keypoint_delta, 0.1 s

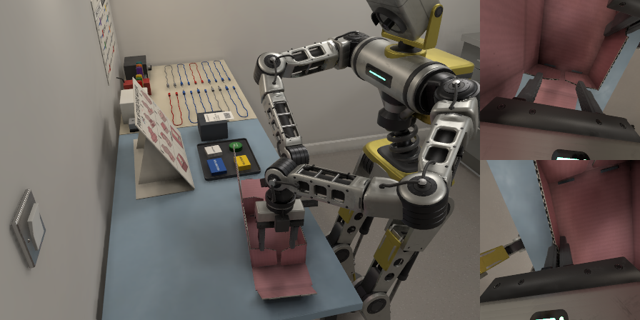R 135 766 864, 2 96 -28, -100 -1 -10, 3. L 70 710 750, -4 100 0, 99 4 10, 66. Base. Camera 789, -2 52 85, 100 3 0

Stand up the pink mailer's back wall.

R497501500522500505480500501 L499518499514497500505503499 B500500500
